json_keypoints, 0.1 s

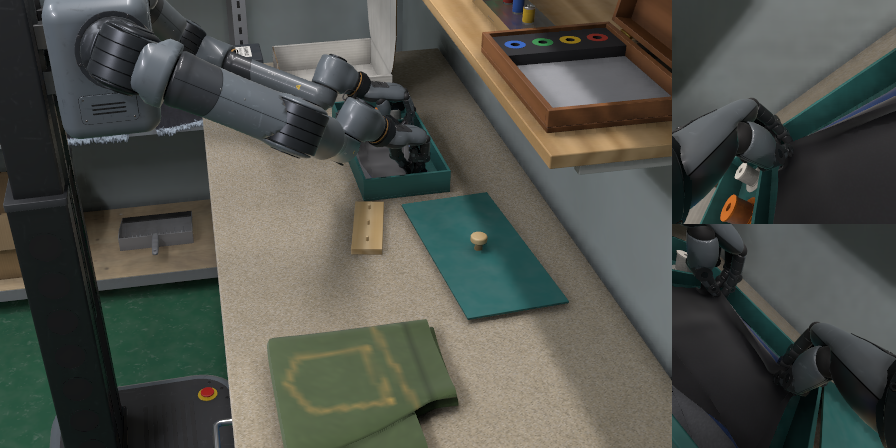R 644 78 838, 23 10 -97, 93 27 25, 0, tips 18 37 124, 24 52 125, 6 46 124, -14 43 57. L 670 266 842, 32 3 -95, -94 -7 -32, 0, tips 19 -43 121, 24 -58 125, 6 -51 122, -14 -43 56. Base. Camera 152 -1648 1805, 15 84 -53, 98 -20 -3
{"right": {"points": [617.0, 65.9, 954.0, 634.7, 75.6, 835.3, 653.3, 81.1, 840.2], "thumb": [18.2, 36.8, 123.6], "index": [23.9, 52.0, 125.4], "middle": [5.6, 45.7, 123.8], "ring": [-13.6, 43.1, 56.6]}, "left": {"points": [631.5, 262.5, 956.1, 660.5, 265.3, 839.3, 679.4, 266.6, 845.7], "thumb": [19.1, -42.6, 121.5], "index": [24.4, -57.6, 124.6], "middle": [5.6, -51.3, 121.7], "ring": [-13.6, -43.3, 56.3]}, "base": [0.0, 0.0, 0.000]}

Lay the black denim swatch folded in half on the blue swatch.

{"right": {"points": [623.7, 67.3, 954.9, 636.1, 73.8, 835.3, 654.9, 79.4, 839.2], "thumb": [21.1, 67.7, 109.6], "index": [21.9, 33.4, 117.5], "middle": [5.6, 33.4, 115.8], "ring": [-13.5, 42.8, 56.5]}, "left": {"points": [631.2, 263.4, 955.0, 660.2, 266.4, 838.1, 679.1, 267.7, 844.6], "thumb": [21.0, -65.1, 110.5], "index": [23.5, -42.8, 119.1], "middle": [5.6, -43.4, 117.4], "ring": [-13.5, -43.3, 56.2]}, "base": [-0.1, 0.0, 0.000]}
